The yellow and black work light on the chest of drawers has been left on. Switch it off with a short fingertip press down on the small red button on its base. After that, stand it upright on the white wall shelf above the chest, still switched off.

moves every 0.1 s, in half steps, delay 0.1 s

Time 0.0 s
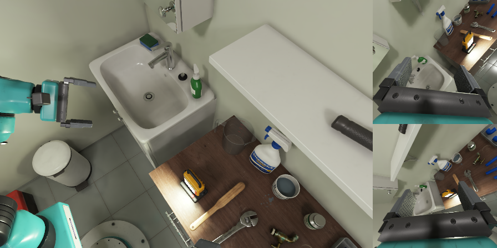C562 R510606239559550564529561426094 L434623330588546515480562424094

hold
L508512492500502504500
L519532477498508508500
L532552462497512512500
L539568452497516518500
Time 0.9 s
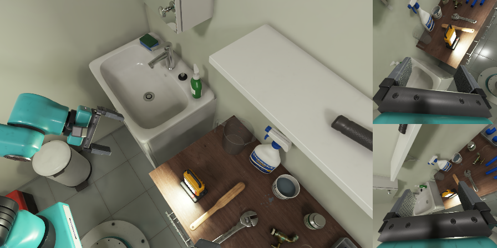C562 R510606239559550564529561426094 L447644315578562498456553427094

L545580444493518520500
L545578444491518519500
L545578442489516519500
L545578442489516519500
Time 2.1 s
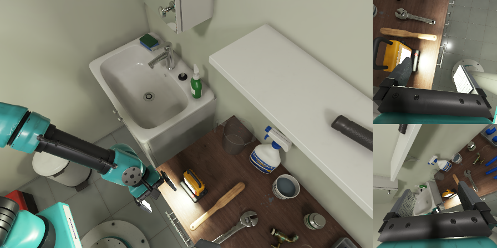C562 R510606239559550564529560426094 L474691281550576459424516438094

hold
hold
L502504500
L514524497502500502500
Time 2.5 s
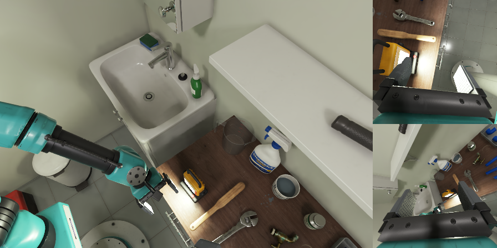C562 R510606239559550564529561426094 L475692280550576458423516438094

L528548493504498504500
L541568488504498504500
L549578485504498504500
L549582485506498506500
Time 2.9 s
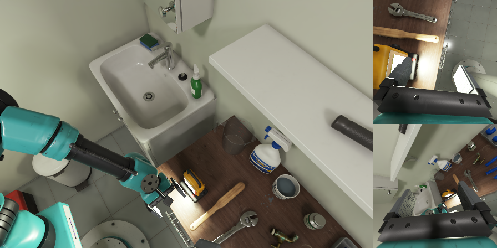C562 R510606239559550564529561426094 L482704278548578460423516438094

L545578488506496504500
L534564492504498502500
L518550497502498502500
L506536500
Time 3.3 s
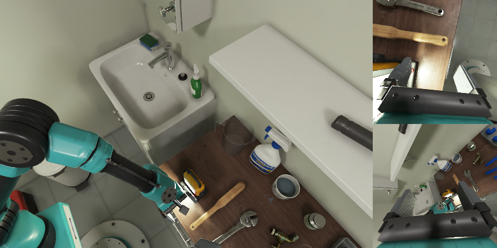C562 R510606239559550564529560426094 L491719276547581464424516437094

L502528502
L500516502
L500506502
L492486502496500500500
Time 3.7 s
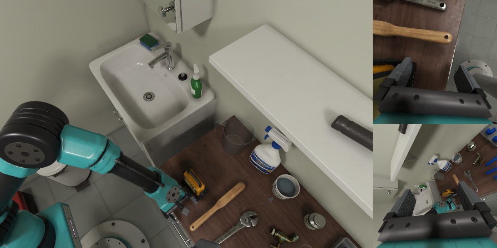C562 R510606239559550564529561426094 L491723276547581465424516437094

L484466509492502498500
L467460528486504499500
L454468545480506499500
L447474557474506497500
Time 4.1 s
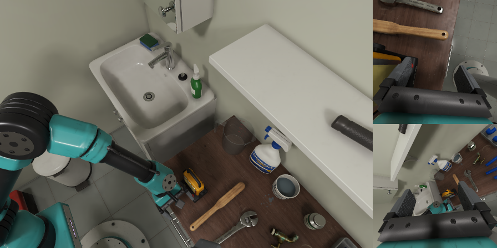C562 R510606239559550564529561426094 L486717280547577458423513437094

L449474559470508496500
L449474561467508490500
L455476556469506486500
L477482547473502487500
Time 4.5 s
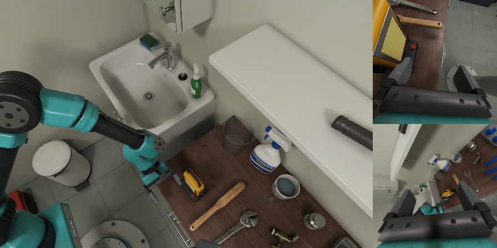C562 R510606239559550564529561426094 L475712292549563440420504440094

L500490534479500489500
L511496527483500489500
L518496531483500487500
L540496542477498483500
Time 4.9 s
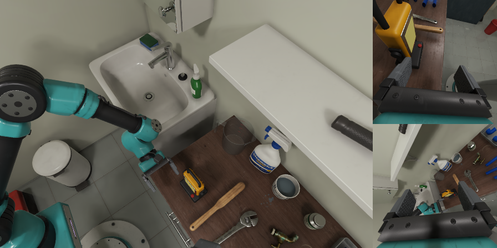C562 R510606239559550564529561426094 L475709300553549431420502440094

L561496549471494482500
L560496543473494483500
L546496532481496487500
L527498519489496491500
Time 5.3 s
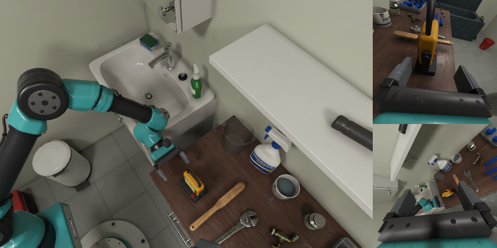C562 R510606239559550564529561426094 L486708309560529426422500437094

L511500509
L502500502
hold
hold
L513500485498502500474
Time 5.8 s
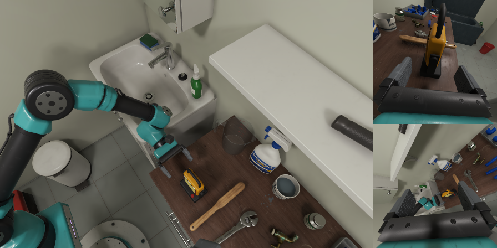C562 R510606239559550564529561426094 L489708311562525426423501436094

L528498470
L536498464
L538496464502500500460
L534496466500502500460
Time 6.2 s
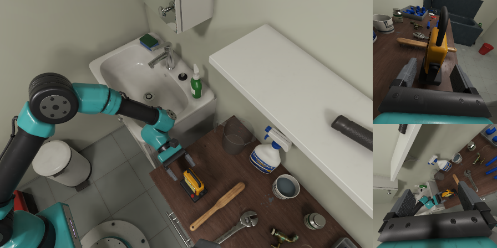C562 R510606239559550564529561426094 L493708306561524425423500437070

L525498475500502500460
L513500487500500500460
L504500496500500500460
L500500500500500500466
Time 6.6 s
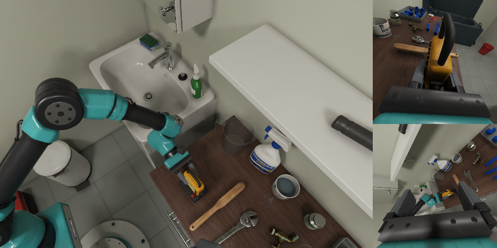C562 R510606239559550564529561426094 L499707301561524424422500438034

L500500500
L500496500
L502474502500494500500
L502446502500488500500
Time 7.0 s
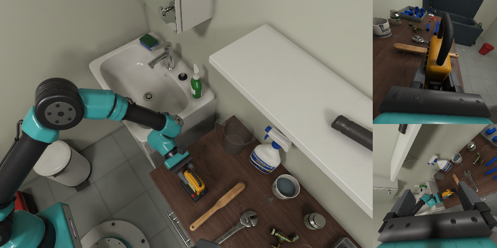C562 R510606239559550564529561426094 L499707301561525425422500437034

L502418504500480500500
L504402504500474500500
L504390506500470500500
L502394508500470500500
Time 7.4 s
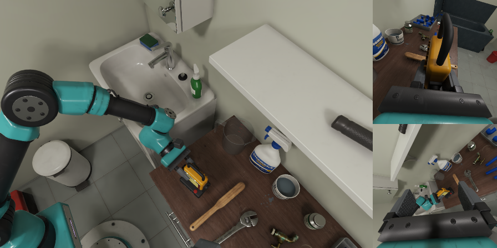C562 R510606239559550564529561426094 L500689301572525436434500425034

L502390508500468500500
L502390508500468500500
L502390506500468498500
L502390508500466498500
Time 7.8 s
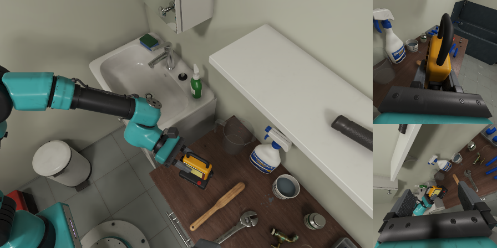C562 R510606239559550564529561426094 L500666303585526455453500412034

L503392510500466500500
L503392510500466498500
L503390510500464498500
L503392510500464498500
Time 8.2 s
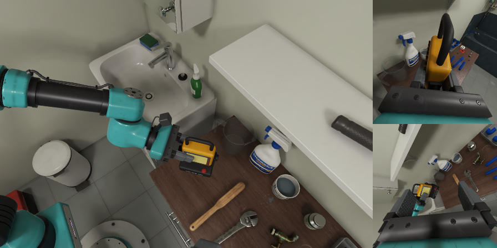C562 R510606239559550564529561426094 L501643305594526479478501402034

L500394508500464498500
L501394510500464498500
L501398510500464498500
L503400512500464496500
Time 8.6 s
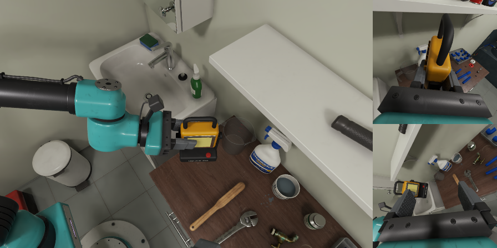C562 R510606239559550564529561426094 L501621307596526505506500400034

L501396512500464496500
L501396510502464498500
L499398510502464498500
L498404508500464496500
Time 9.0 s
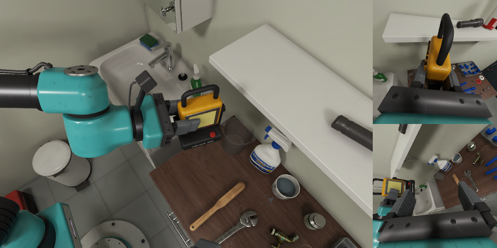C562 R510606239559550564529561426094 L501599309591525532533501405034

L498420506500470496500
L500440504502478498500
L502466504502488498500
L502484502
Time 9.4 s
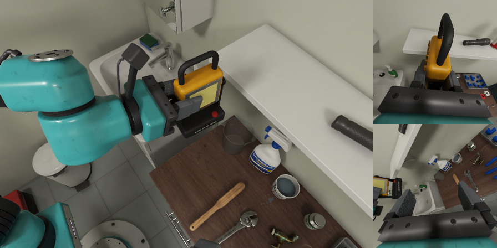C562 R510606239559550564529561426094 L500584310584525549551500414034

hold
hold
hold
L508478506
L521456513
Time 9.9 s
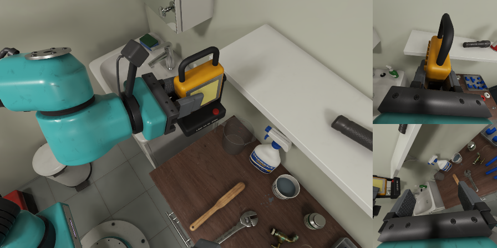C562 R510606239559550564529561426094 L500584311583524550551500414034

L535440524
L548438531
L560458543502498498500
L569482550
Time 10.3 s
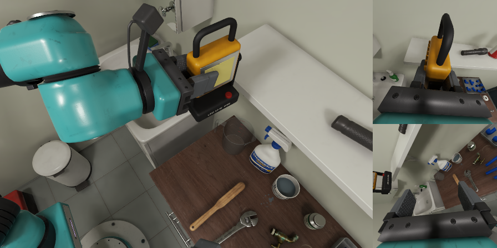C562 R510606239559550564529561426094 L507573315583525550551500414034

L571500552
L571504552
L571508552
L569508550
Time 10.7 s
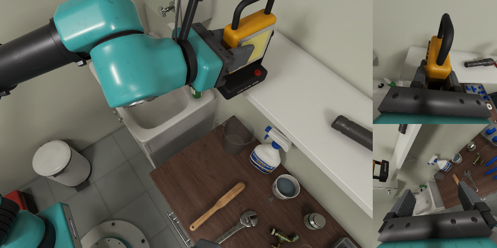C562 R510606239559550564529561426094 L522571326583524550552500415034

L561512547
L552516537
L533520526
L517522511
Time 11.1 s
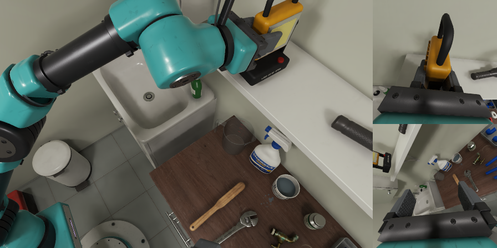C562 R510606239559550564529560426094 L536574336583524550552500414034

L506520506
L504520502
L500510502
hold
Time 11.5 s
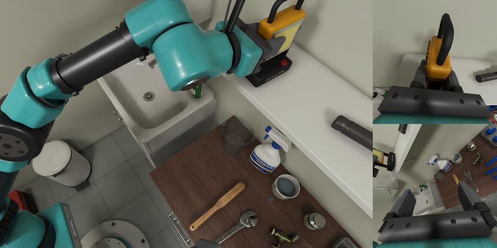C562 R510606239559550564529561426094 L539579338583524551552500415034

hold
L500504498
L500508498
hold
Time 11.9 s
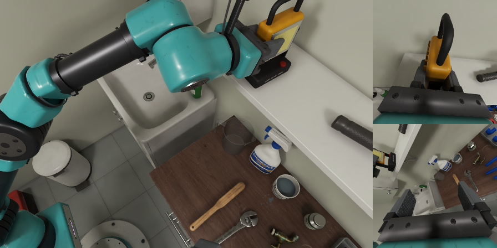C562 R510606239559550564529561426094 L538580338583523550552500415034

hold
L502508500500500502522
hold
hold
hold
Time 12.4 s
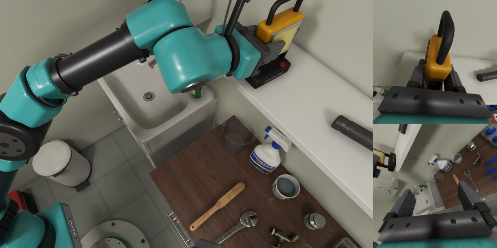C562 R510606239559550564529561426094 L538581338583524550552500415046

hold
hold
L498500498500500500538
L485500491
L469496482
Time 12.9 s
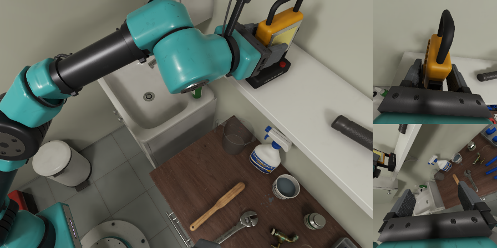C562 R510606239559550564529561426094 L538581338583524550552500415058

L446492469
L432492460
L421490454
L421492450
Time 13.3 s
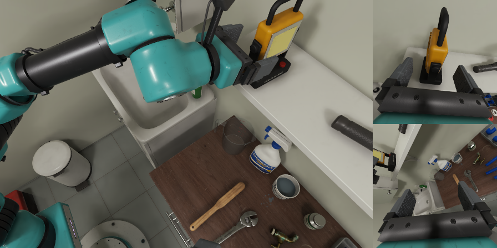C562 R510606239559550564529561426094 L528579332583524551552500415094

L421492452
L425492454
L438492463
L454496472
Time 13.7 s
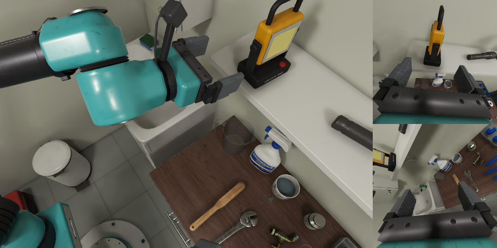C562 R510606239559550564529561426094 L511578321583524550552500415094

L475498485
L490498495
hold
L500500500
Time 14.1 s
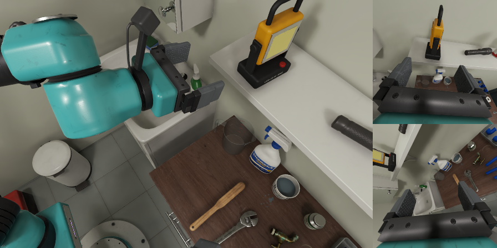C562 R510606239559550564529561426094 L504577318583524550552500415094

hold
hold
L500500500
hold
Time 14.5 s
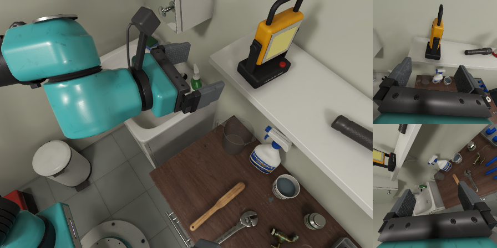C562 R510606239559550564529561426094 L504577318583524550552500415094

hold
hold
hold
hold
